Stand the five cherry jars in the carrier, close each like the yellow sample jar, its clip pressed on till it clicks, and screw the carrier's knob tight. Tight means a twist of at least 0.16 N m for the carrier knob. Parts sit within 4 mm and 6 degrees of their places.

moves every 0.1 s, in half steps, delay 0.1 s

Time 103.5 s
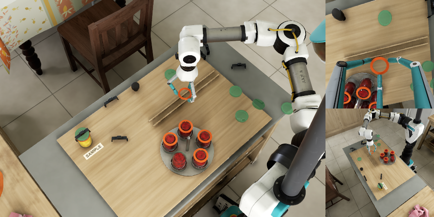C561 R525836451500600501600500497058t500465700i531518700m469518699e613756460

R466452371500476500500
R469458367499474498500
R472464365499474498500
R477472361499476498500
R481482361498476501500
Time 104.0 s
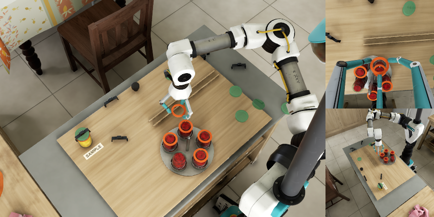C561 R517826424500600501599500515058t500465700i531518700m469518699e600749456

R486494360498476501500e432482471
R494510362498474501500e432494471
R502528366500476500500e432502471
R512550381500476500500e442516478
R519564403499478498500e450524483
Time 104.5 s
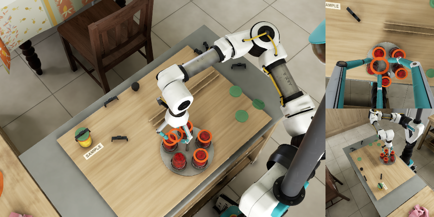C561 R515826396500600501595500532058t500465700i531518700m469518699e584746450

R520560433497482499500
R518546459498488501500
R511526481498494501500
hold
hold
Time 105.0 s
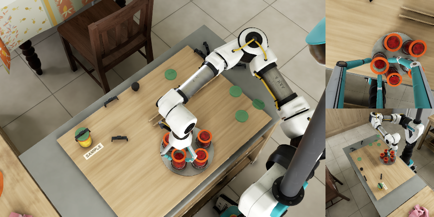C561 R518837383500600500590500543058t500465700i531518700m469518699e577750447

R501500497
hold
hold
hold
R501508497
R502516496
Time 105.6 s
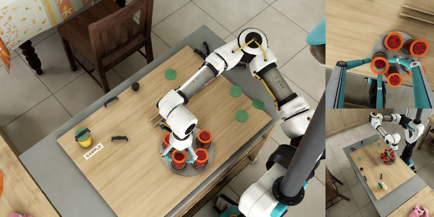C561 R518838383500600500590500543058t500465700i531518700m469518699e577750447

R502524496
R502524496
R501518497
hold
hold
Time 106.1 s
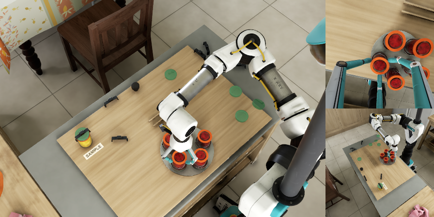C561 R518842383500600500590500543058t500465700i530518700m469518699e576752447

hold
hold
Rt500495500i505503500m496503500
Rt500494500i506503500m495503500
hold
hold
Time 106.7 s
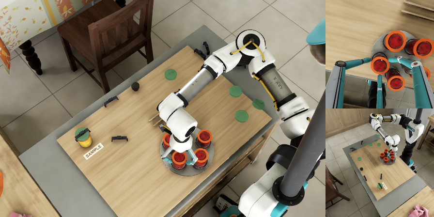C561 R518842382500600500590500543066t500461700i534520700m466520699e576753447

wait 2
R501496497
R501494497
R501490497
R501486497
R499482498
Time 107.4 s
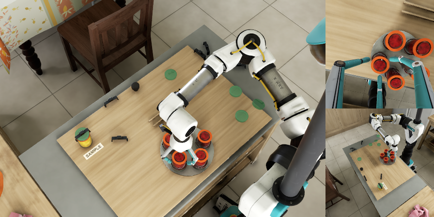C561 R518841382500600500590500543069t500459700i536521700m465520699e576752447

R499482498
R499484498
hold
hold
hold
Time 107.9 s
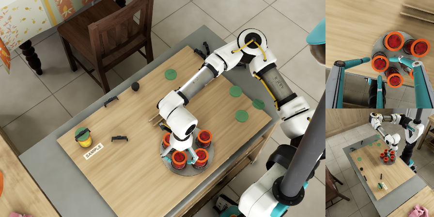C561 R518839383500600500590500543069t500459700i536521700m465520699e577751447

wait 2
R501484497t500498500i501501500m499501500
R501466497
R503434498t500499500
R511410505
R537408526
